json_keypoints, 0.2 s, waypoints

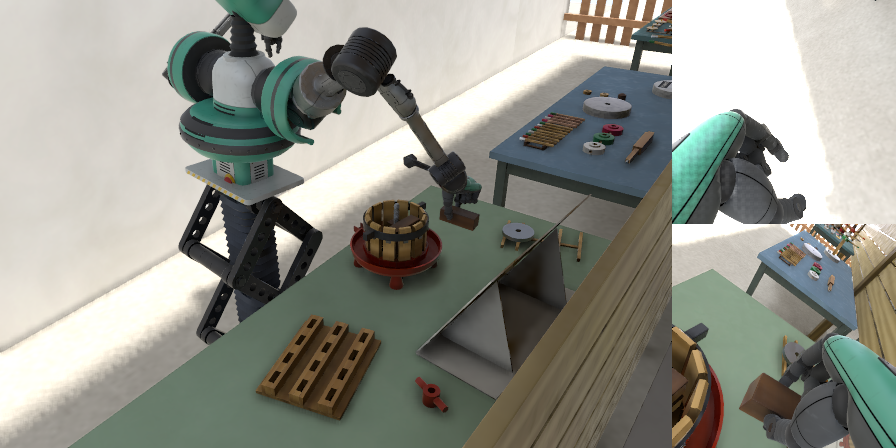R 264 -476 958, 12 12 -99, 98 16 14, 17, tips 15 25 124, 15 68 125, 7 45 63, -10 42 56, -22 42 51. L 483 467 1154, -1 -1 -100, -94 -34 1, 22, tips 15 -21 124, 15 -73 125, 7 -43 74, -10 -40 66, -21 -39 59. Base. Camera -825 -1187 1695, 59 62 -52, 71 -70 -3
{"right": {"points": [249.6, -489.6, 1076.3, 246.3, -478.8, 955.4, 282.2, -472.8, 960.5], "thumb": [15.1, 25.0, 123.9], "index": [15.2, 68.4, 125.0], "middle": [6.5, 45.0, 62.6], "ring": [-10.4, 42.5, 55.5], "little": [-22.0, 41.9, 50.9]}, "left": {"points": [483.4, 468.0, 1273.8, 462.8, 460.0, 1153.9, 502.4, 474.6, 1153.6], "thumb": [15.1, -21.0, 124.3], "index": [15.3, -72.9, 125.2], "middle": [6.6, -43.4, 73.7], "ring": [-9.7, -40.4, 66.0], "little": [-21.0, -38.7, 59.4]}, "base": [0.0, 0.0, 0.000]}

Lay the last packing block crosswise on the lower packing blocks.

{"right": {"points": [234.7, -474.2, 1093.2, 233.7, -460.5, 973.5, 253.5, -452.0, 976.3], "thumb": [16.2, 37.5, 121.0], "index": [16.7, 56.6, 122.1], "middle": [6.6, 44.6, 63.0], "ring": [-10.2, 42.4, 55.5], "little": [-21.5, 41.6, 51.3]}, "left": {"points": [483.0, 468.1, 1274.0, 462.3, 460.0, 1154.2, 502.2, 474.6, 1153.8], "thumb": [15.2, -21.0, 124.3], "index": [15.3, -72.1, 125.1], "middle": [6.6, -43.5, 73.8], "ring": [-9.7, -40.3, 65.5], "little": [-21.2, -38.7, 59.3]}}
